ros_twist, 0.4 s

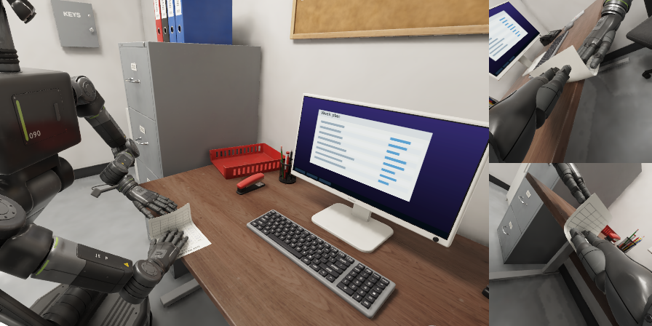R 448 -87 675, -2 44 -90, -6 90 44, 30, tips 56 104 74, 27 144 96, 4 154 101, -18 145 97, -40 123 86. L 351 41 728, 29 -7 -95, -92 25 -30, 30, tips 56 -104 75, 27 -143 96, 4 -153 102, -17 -144 97, -40 -123 85. Camera 749 -667 1285, -10 91 -39, 99 12 2

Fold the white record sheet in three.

right_twist: {linear: {x: 0.000, y: -0.001, z: 0.000}, angular: {x: 0.00, y: 0.00, z: 0.00}}
right_gripper: {position: 0.015}
right_thumb: {thumb_x: 0.000, thumb_y: 0.000, thumb_z: 0.000}
right_index: {index_x: 0.000, index_y: 0.000, index_z: 0.000}
right_middle: {middle_x: 0.000, middle_y: 0.000, middle_z: 0.000}
right_ring: {ring_x: 0.000, ring_y: 0.000, ring_z: 0.000}
right_little: {little_x: 0.000, little_y: 0.000, little_z: 0.000}
left_twist: {linear: {x: 0.086, y: 0.020, z: -0.004}, angular: {x: 0.04, y: 0.16, z: -0.17}}
left_gripper: {position: 0.030}
left_thumb: {thumb_x: 0.000, thumb_y: 0.000, thumb_z: 0.000}
left_index: {index_x: 0.000, index_y: 0.000, index_z: 0.000}
left_middle: {middle_x: 0.000, middle_y: 0.000, middle_z: 0.000}
left_ring: {ring_x: 0.000, ring_y: 0.000, ring_z: 0.000}
left_little: {little_x: 0.000, little_y: 0.000, little_z: 0.000}
